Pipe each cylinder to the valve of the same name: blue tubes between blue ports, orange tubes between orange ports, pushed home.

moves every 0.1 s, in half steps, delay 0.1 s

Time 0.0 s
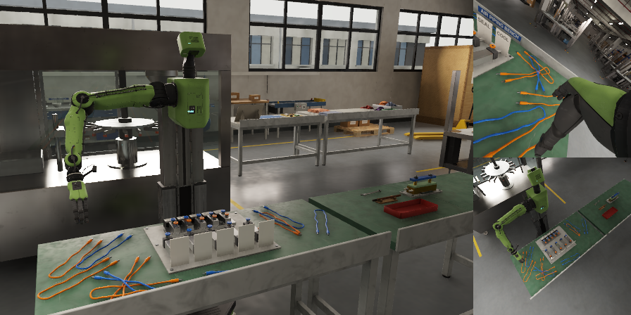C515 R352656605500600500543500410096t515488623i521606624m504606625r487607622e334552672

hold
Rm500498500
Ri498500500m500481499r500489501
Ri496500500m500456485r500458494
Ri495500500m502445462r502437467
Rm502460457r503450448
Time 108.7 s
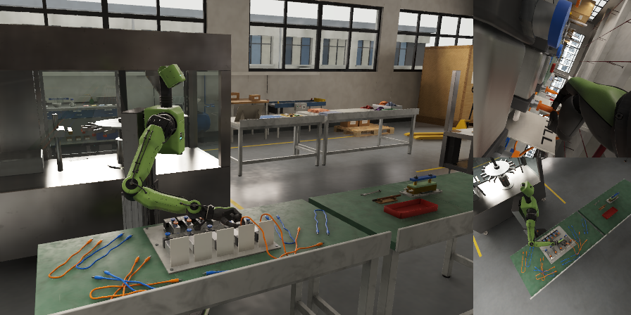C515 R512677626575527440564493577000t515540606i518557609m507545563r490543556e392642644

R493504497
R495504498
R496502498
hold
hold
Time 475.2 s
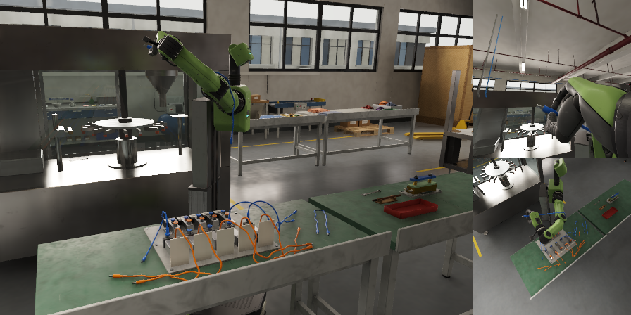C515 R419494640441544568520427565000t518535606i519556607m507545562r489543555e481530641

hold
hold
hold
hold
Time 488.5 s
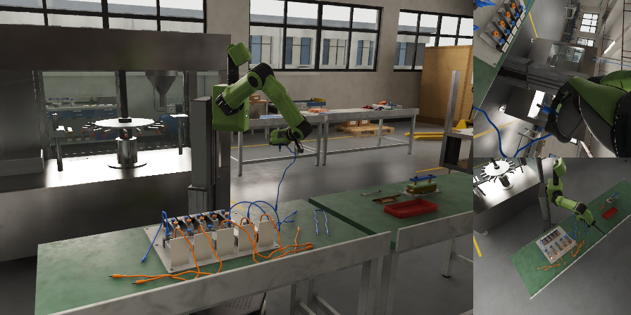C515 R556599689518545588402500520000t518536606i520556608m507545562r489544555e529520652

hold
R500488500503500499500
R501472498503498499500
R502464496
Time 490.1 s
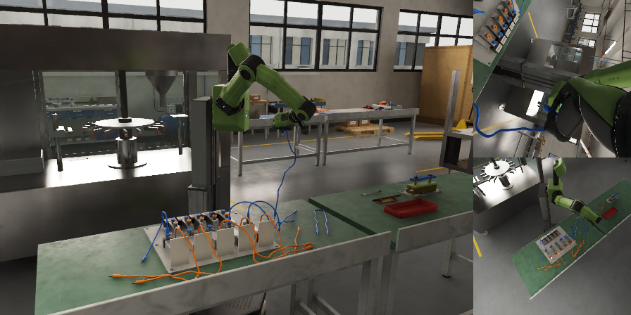C515 R559578681520545587402503521000t520537605i519556607m507545563r489544555e519512652

R508486468499506497500
R508498468502506496500
R506510468503506499500
R505522469503508499500
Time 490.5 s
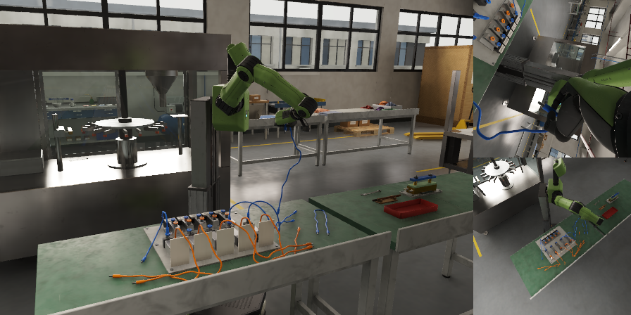C515 R561576673525544586403505525000t520537605i519556607m507545563r489544555e518514650

R506532472501508498500
R504538476501508498500
R503542479501506498500
R500544485500504500500t502523485i506476480
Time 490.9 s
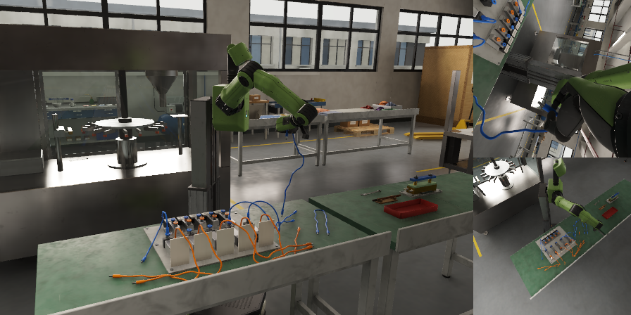C515 R562582668530543585405505531000t520537605i519556607m507545563r489544555e519519648

R498544490500504500500t501519488i505479483m500501498r500500499
R495542496500504500500t500515492i504483487r500501498
R495538498t500511495i503486490
R496532500t500510495i503487490r501500500
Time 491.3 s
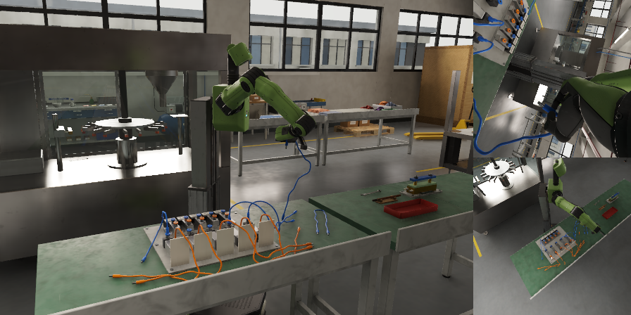C515 R562592665533542585406505534000t520536606i519556608m507546561r489544554e522525646

R497526501m500499501r500500501
R499520502
R499514502
R499510502
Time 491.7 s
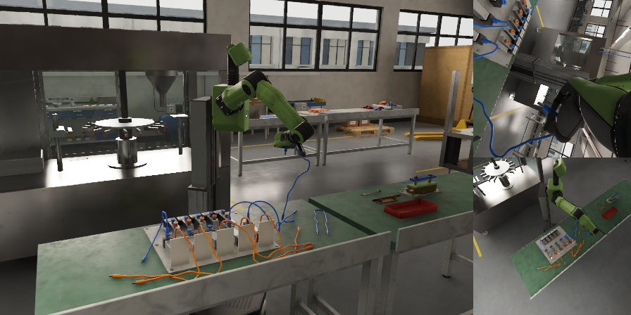C515 R561598665533542584406505534000t519536606i519556607m507545562r490544555e524528646

R499506502
hold
R500500500
hold
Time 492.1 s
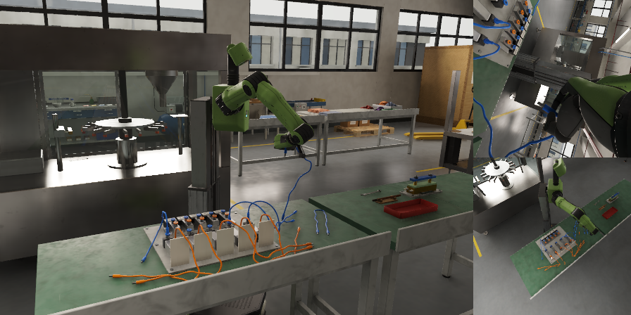C515 R561599665533543584406505534000t519536606i519556607m507545562r490544555e524528646

hold
hold
hold
hold
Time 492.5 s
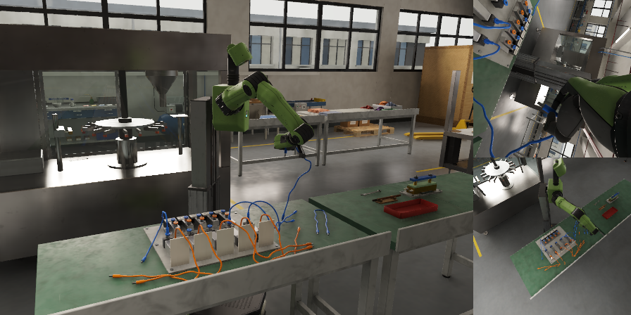C515 R561599665533543584406505534000t519536606i519556607m507545562r490544555e524528646

R493508501501506507500
R484516502500510515500e486512492
R475524502498514523500
R471530502499518528500t500513494i503486490m500500501r500499501
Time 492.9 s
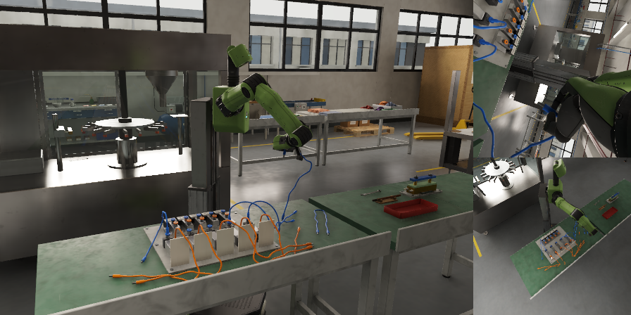C515 R559601665534545583408498539000t519536606i519556607m507545562r490544555e522530645

R468536503500520530500t500512495i503487491
R469534501500520530500
R469532501500520530500
R469532501500520529500
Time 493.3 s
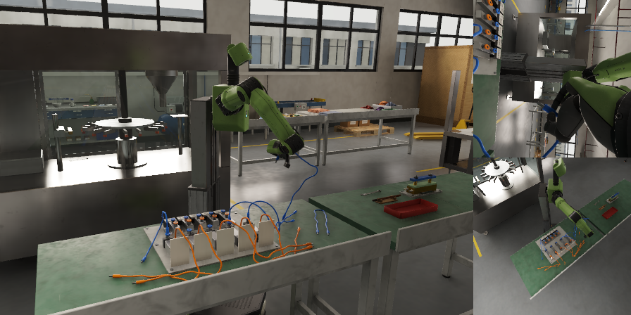C515 R553608665534552578416480550000t519536606i519556607m507545563r490543556e517534642

R468532499500522529500
R468534499500522530500t500513493i503486489
R468534499500522529500
R469532497501522527500t500516491i504483487
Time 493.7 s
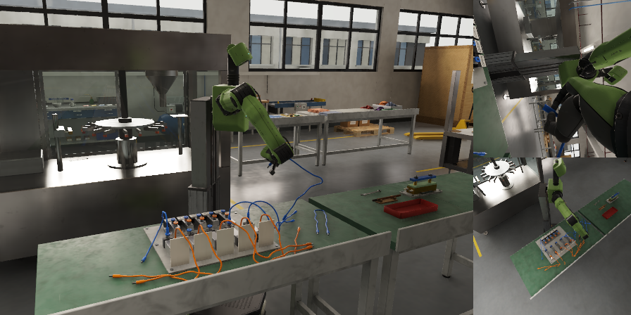C515 R545617665534561572434461564000t519536606i519556607m507545563r490543556e508541639

R468532494501524527500t500513494i503486490
R466534493503524528500t500516492i503483487
R464534493504526526500t500513494i503486490m500500499r500500499
R462534492503528523500t500516491i504483487
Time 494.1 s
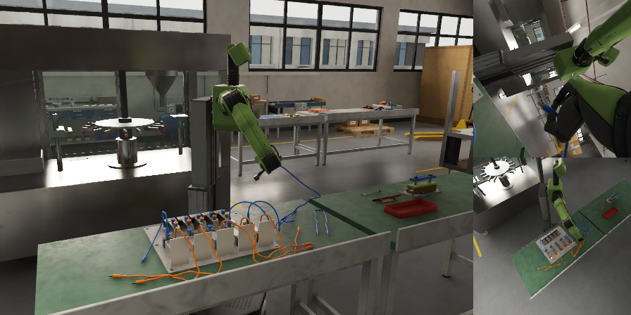C515 R538624664534566567454449573000t519536606i519556607m507545563r490543556e501546637

R460536491504528521500t501519489i504481484
R457538488506528520500t502521487i505479482m500500501
R456538487508530517500t502524485i506477480r500500501
R454538486507532514500t502526482i506475477
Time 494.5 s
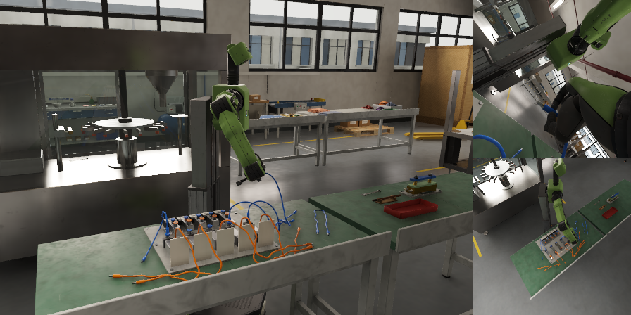C515 R529632661536569562480441578000t519536606i519556607m507545562r490543555e489554637

R447538485508532512500
R442538487508534508500
R438540488506534501500
R432542490504534495500
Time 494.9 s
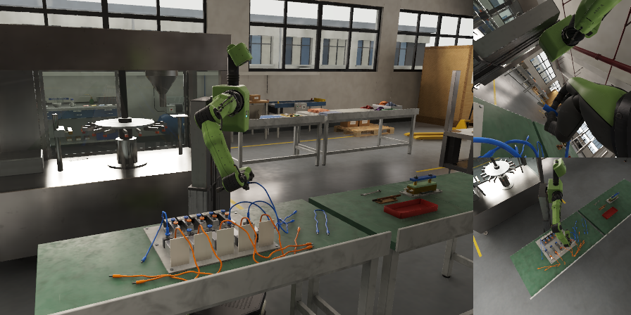C515 R517642658547568556507434575000t519537606i519556607m507545563r490543556e468566641

R428542490501534492500
R424544493499534488500
R424544494490532487500
R421544495484530486500
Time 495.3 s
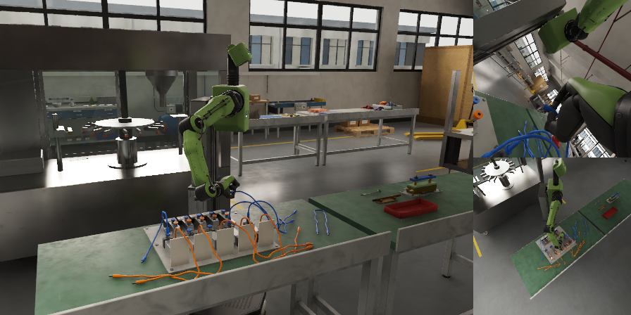C515 R503650655563564544520432571000t519537606i519556607m507545563r490543556e455575649

R423542496480526487500
R426540498478522486500t502523485i506476479
R435534497473518486500t502525482i506475476
R445530495468516488500t502522486i506477480m500500499r500501499
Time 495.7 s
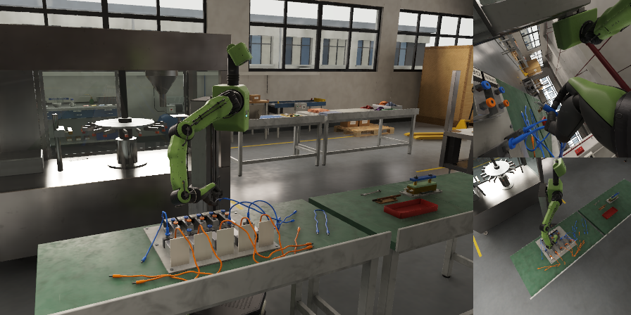C515 R487659654576561521528440575000t519537606i519556607m507545563r490543556e444582659

R457524494467512490500t501518489i505480483m500501498r500501498
R466522493468508488500t500514492i504483487m500501497
R477520492466506487500t499510495i503486490m500500499
R487518490466504487500
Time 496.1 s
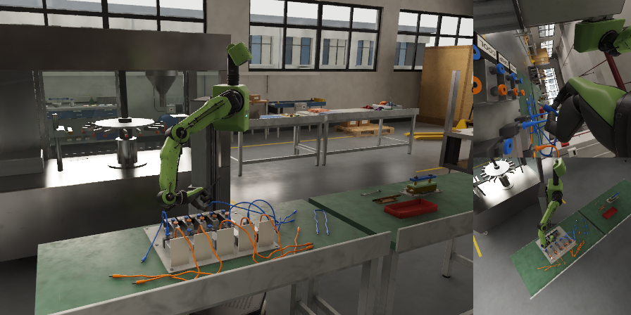C515 R476665651584555497531459586000t519536606i519556607m507546561r490544554e438587667

R495514487466502487500
R500516485466502487500m500500501r500500501
R506516483466502487500
R510516483466502487500
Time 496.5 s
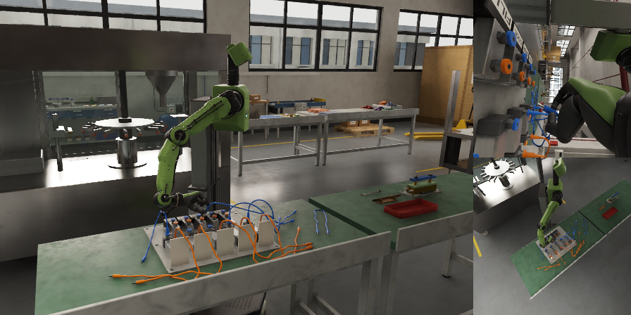C515 R475668648588545483530477593000t517535606i519556608m507546561r490544554e437589669

R511514485470502489500
R513512486475502491500
R509510489481502494500
R508508492486502496500
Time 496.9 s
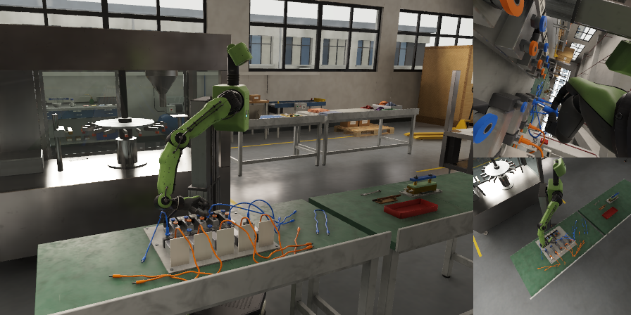C515 R478670644591531472530497595000t517535606i519556608m507546562r490544555e439594671

R504504495493502497500
hold
R500500500500500500500
hold
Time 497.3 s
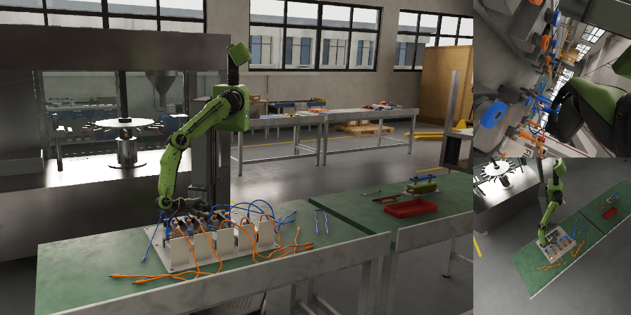C515 R479671643591528470531501595000t517535606i519556608m507546562r490544555e439595671

hold
R501504498501506494500
R501508498503510488500
R502508501505512485500
R504510502505512485500
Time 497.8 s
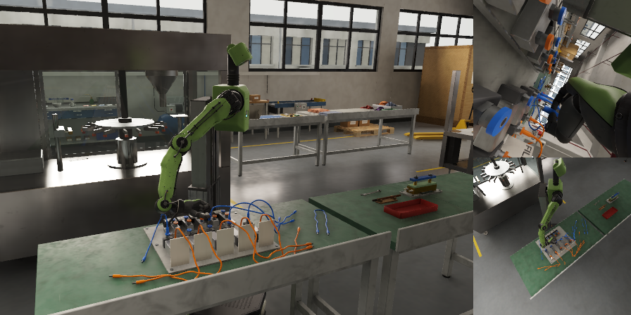C515 R479672642591522465537497593000t517535606i519556608m507546562r490544555e441601674

R504512502502510490500
R502512501502506496500t502511495m500500501
R500510500500504500500
R500510500500504500500
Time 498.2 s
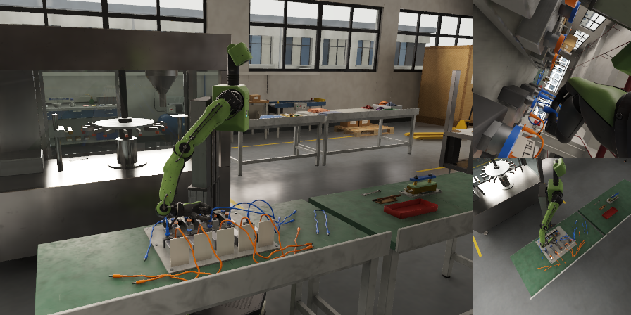C515 R480674642590519460542494591000t518535606i519556608m507546562r490544555e444605676

R497508501500504500500
R497508501500504500500
R497506501
R497506501500502500500
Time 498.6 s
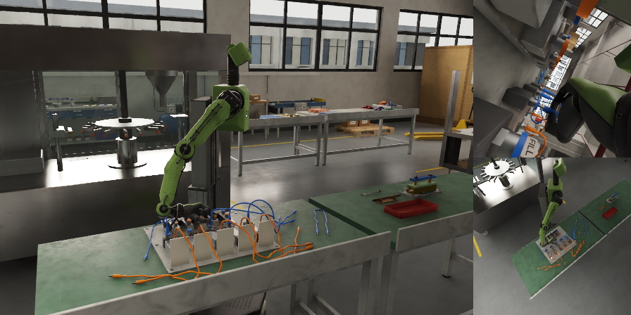C515 R479676642588519457544495589000t518535606i519556608m507546563r490544555e445607677

R496506500500502500500t502515493i503484488
R496508500500504500500t503518491i504482485
R497510501500504500500t504520489i505480483
R497510501500504500500t505523486i506478480
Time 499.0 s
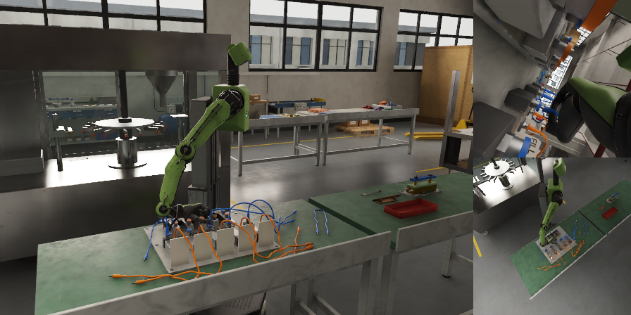C515 R479677642587519455546495588000t517536606i519556607m507546563r490544555e445609678

R497508501t505525484i506476478
Rt506526483i507475477
hold
hold
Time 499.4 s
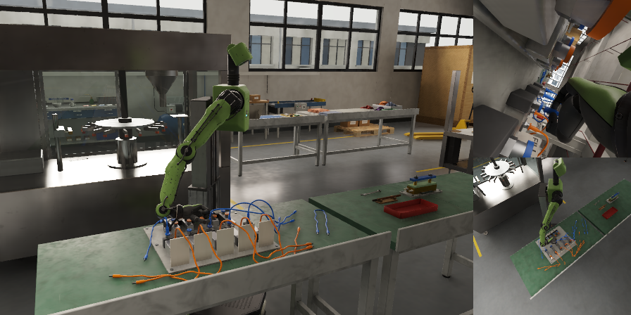C515 R479678642587519454547495588000t516536606i519556607m507546563r490544555e446610679

R498506499500502500500
R497510497500506500500
R495512496
R495510498502504501500
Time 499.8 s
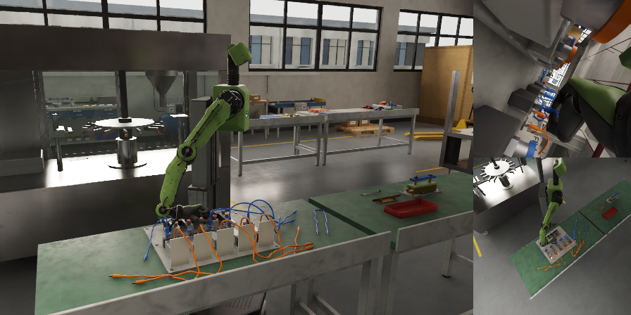C515 R478678642586518452549495587000t516537605i519556608m507546563r490544555e447611679

hold
hold
hold
hold
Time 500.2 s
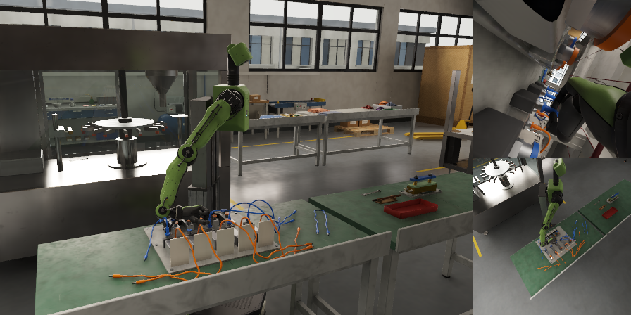C515 R478679642585519452550494586000t517537605i519557608m507546563r490544555e447611679

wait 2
R496508498500504500500
R495512498500506500500
Rt505525480i506474479
hold
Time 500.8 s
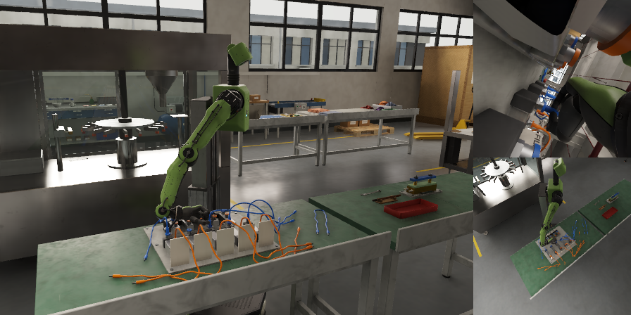C515 R478679642585518450552494585000t516538605i518557608m507546563r490544555e449613680

hold
hold
hold
R498504499498498504500
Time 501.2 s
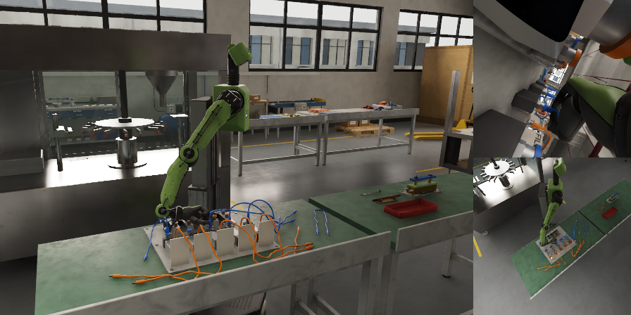C515 R478680642584519450552494585000t515539605i518558608m507546563r490544555e449613680

R500500500499494506500
R500498500500492504500
R500496500
R500496500
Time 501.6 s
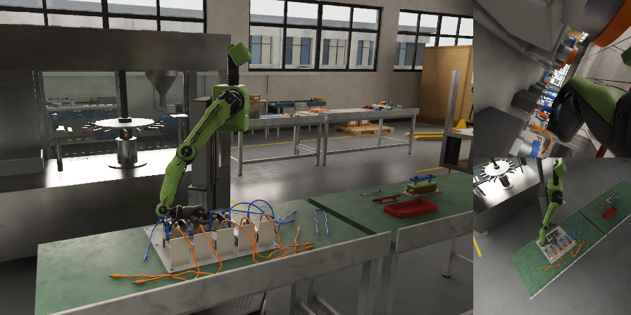C515 R478679642586521453549495587000t516539605i519558608m507546563r490544555e446610679

R500496500500498500500
Rt505523482i506475480
hold
Rt504524480i506474478
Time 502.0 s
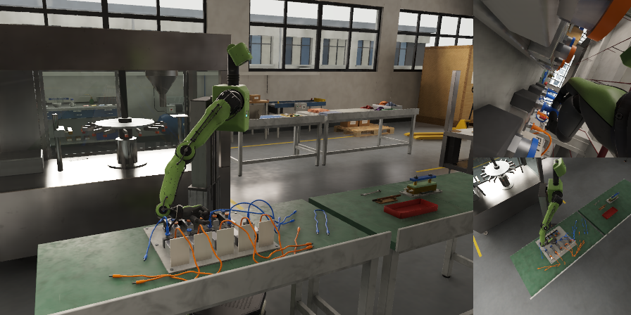C515 R478679642586521454548496588000t517538605i519557608m507546563r490544555e445609678

hold
hold
R499500502500500500500
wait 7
Rt502518487i504480486
Rt501506497i501493497
Rt500499500i500501500
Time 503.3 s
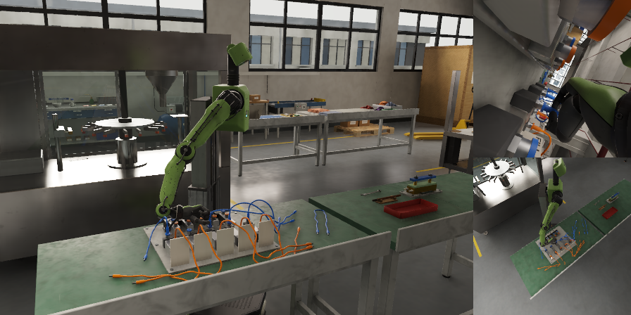C515 R478679642586521454548496588000t517538605i519557608m507546563r490544555e445609679

Rt501498500i500502500
Rt500497500i500503500
Rt500496500i499504500
Rt500492501i499507499m500499505r500498504
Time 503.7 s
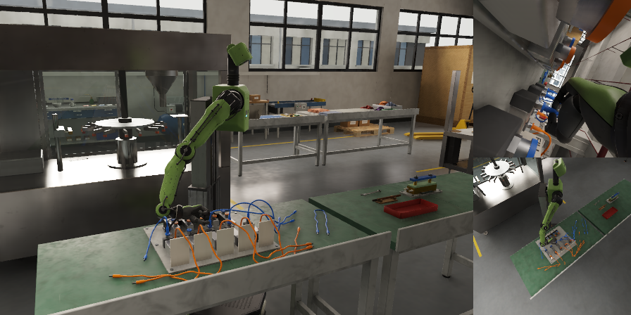C515 R478679642586521454548496588003t517535606i519561608m507546563r490544555e445609679

Rt500495500i499504499m500498507r500497506
Rm500498507r500499506
Rm500500506r500499506
R499498502m500500505r500499505
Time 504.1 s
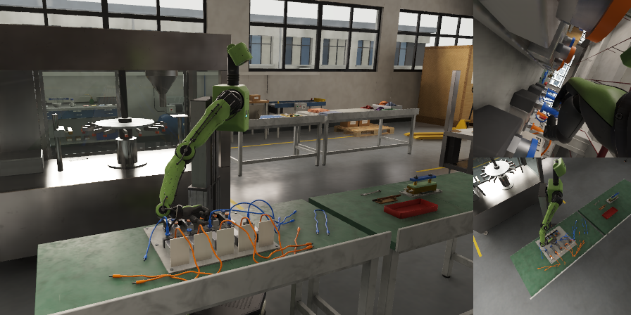C515 R478679642586521454548496588010t517529606i517565607m507543571r490541562e445609679

R489492506501498498500
R480484511499496497500
R472472514500492496500
R471460516503488493500
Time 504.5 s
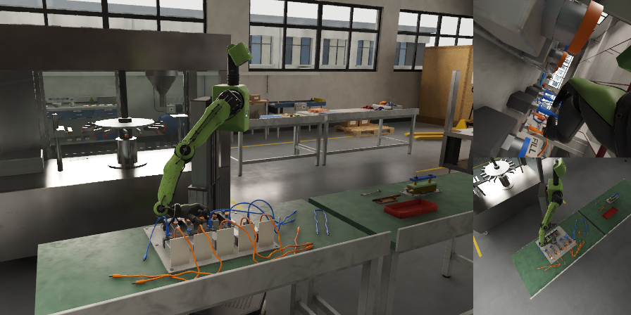C515 R475676644587520456546495589010t517529606i517565607m507543574r490540566e444608679

R473454512503484493500
R477452507501484494500
R483454499500484496500
R487460494500484500500
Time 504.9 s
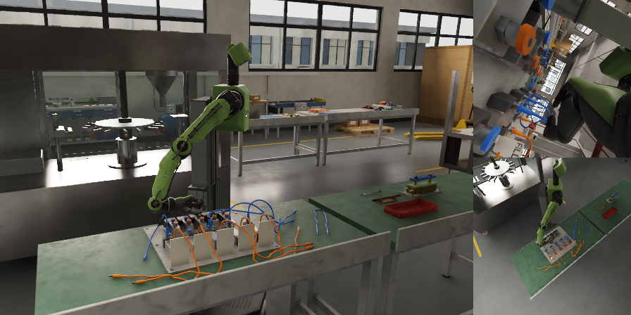C515 R469665646593516468534492594010t517529606i517565607m507543574r490540566e440602676

R494468495499486502500
R497478497499490502500
R499490497
hold
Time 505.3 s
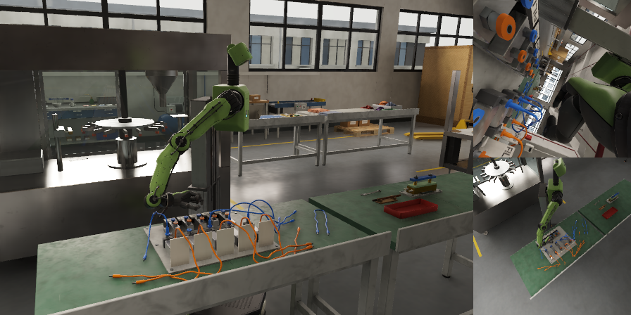C515 R468660645595517475527492596010t517529606i517565607m507543574r490540566e439597673

hold
hold
hold
hold
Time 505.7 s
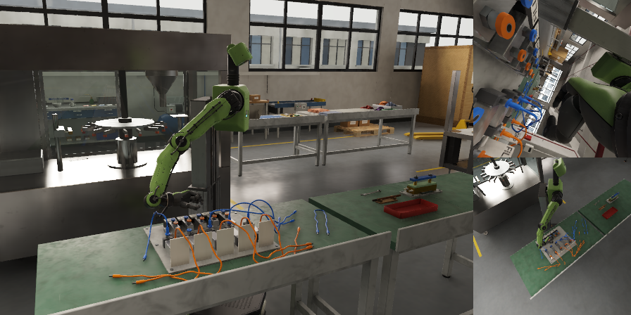C515 R468660645595517475527492596010t517529606i517565607m507543574r490540566e439597673

hold
R499496502506498505500
R498494504516496509500t501504499i501496499m500500499r500500499
R502490505523494512500t500500501i500499500m499500500r500500501
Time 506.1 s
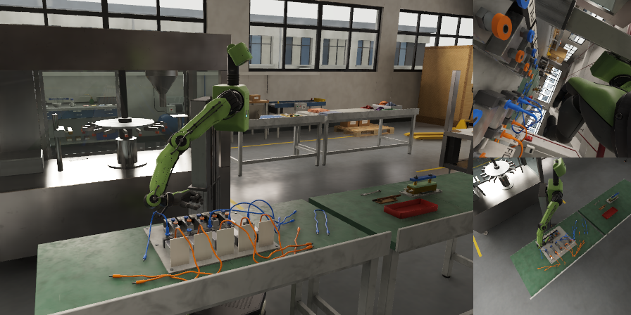C515 R468660645595522477526488596009t517530606i518565607m507543574r490540565e439595672

R504488506528492515500t501505499i501495498m500500499r500500499
R506488507532492516500t500499501i500501501m500500501r500500501
R509488509532492516500
R511486509530492516500
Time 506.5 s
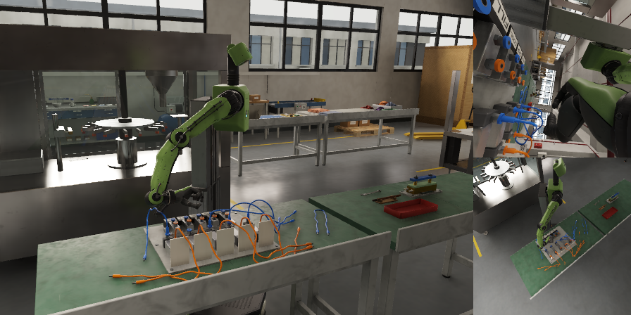C515 R469658647593536489523468592007t518531606i518563608m506543574r490540566e438590668

R513484510531492514500
R515484511533490515500
R517484512532490516500
R521482512530490516500
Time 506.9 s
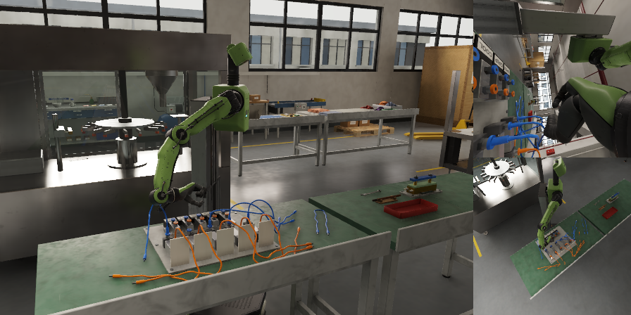C515 R472655650588547506521449583008t517530606i518564608m506543574r490540566e439586665

R523482512531488514500
R525482513531488514500
R527480514531488514500
R529480518531486514500
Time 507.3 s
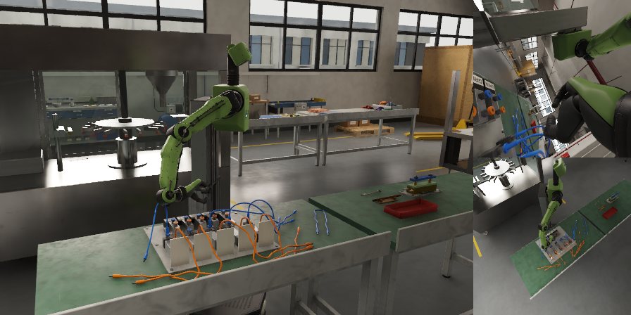C515 R477652653582552523521435573009t517530606i518564608m506543574r490540566e441584662

R530478520531486514500
R532476521529484513500
R536476523529484513500
R537474525530484511500
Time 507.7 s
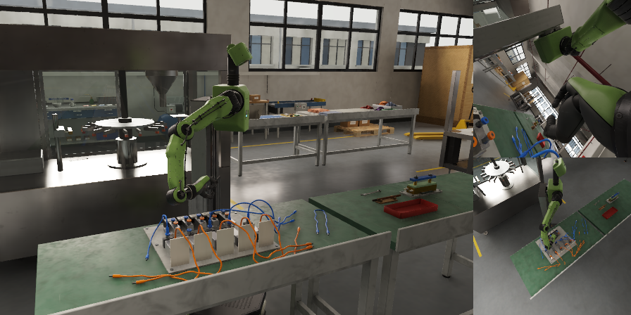C515 R484646659572552547521420556009t517530606i518564608m506543574r490540566e445581657

R538472528531482509500
R540470529529482509500
R541468531527480508500
R542464534528478506500
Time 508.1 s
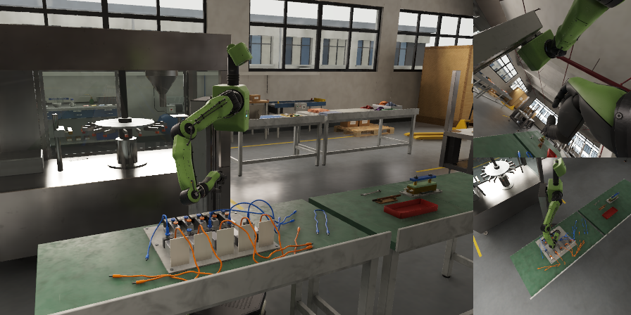C515 R492641665562545564520412542009t517530606i518564608m506543574r490540566e448580655

R541460536528478506500
R540456538527476503500
R541452540526474501500
R541448540523474497500
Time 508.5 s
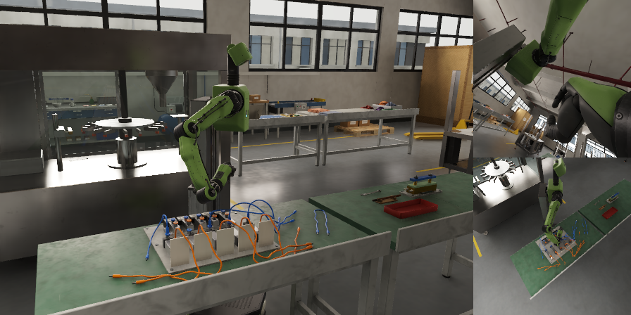C515 R500631674547531583517405526009t517530606i518564608m506543574r490540566e451579652

R539446539522472495500
R537442540520472494500
R534440541517470490500
R533436543516470488500
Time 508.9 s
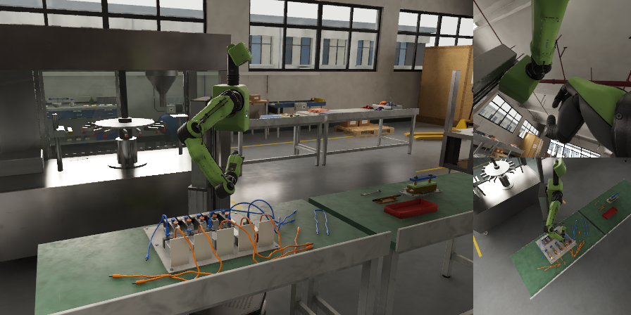C515 R508618683528515595509401514009t517530606i518564608m506543574r490540566e456579650

R535432544514472484500
R535430544509472480500
R533428543505474478500
R532426545502476477500
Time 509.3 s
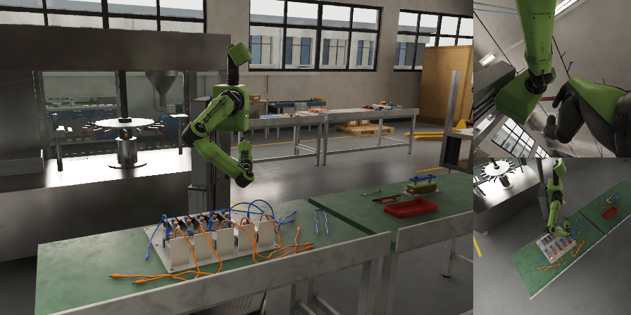C515 R515600694505505600491401505009t517530606i518564608m506543574r490540566e462581647

R531424549499478473500
R526422549495482472500
R525424548492486470500
R523426547488490468500
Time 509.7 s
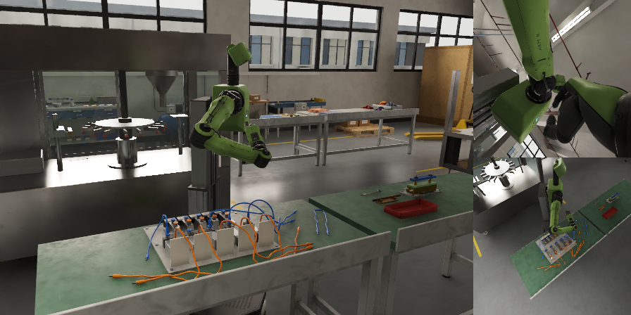C515 R521583705491510599469405507009t517530606i518564608m506543574r490540566e470582645

R521428547488494468500
R519432546488500468500
R517436545486504467500
R513444541486506472500
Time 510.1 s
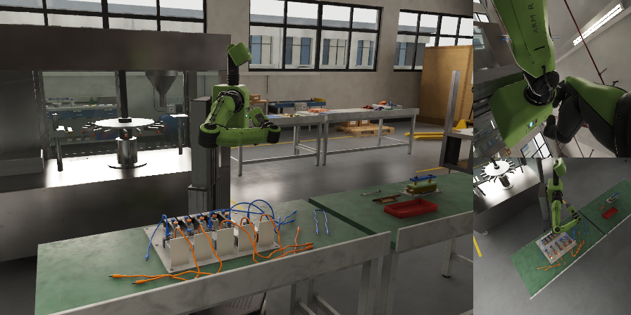C515 R525570714491522597449415515009t517530606i518564608m506543574r490540566e476581643

R510454533491506476500
R506466525495506482500
R505478518497506488500
R505488509
